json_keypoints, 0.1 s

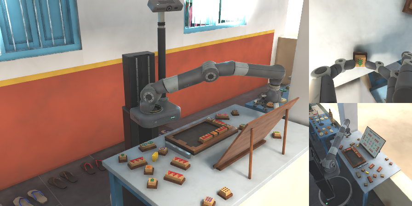R 487 605 922, -8 3 -100, -95 31 9, 24, tips 0 -26 157, 30 117 163, 0 22 160, -30 118 163. Base. Camera 1534 -842 1652, -80 47 -36, 51 86 -2
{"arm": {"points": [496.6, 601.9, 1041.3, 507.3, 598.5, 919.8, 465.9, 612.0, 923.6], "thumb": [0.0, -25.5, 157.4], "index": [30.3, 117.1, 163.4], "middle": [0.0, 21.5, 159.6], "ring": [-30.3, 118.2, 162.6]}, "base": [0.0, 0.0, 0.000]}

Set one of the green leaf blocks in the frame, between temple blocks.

{"arm": {"points": [494.8, 590.2, 1071.0, 498.1, 588.9, 950.2, 472.0, 599.8, 952.7], "thumb": [0.0, -21.7, 156.3], "index": [30.3, 110.1, 168.4], "middle": [0.0, 15.5, 157.6], "ring": [-30.3, 112.2, 166.6]}}
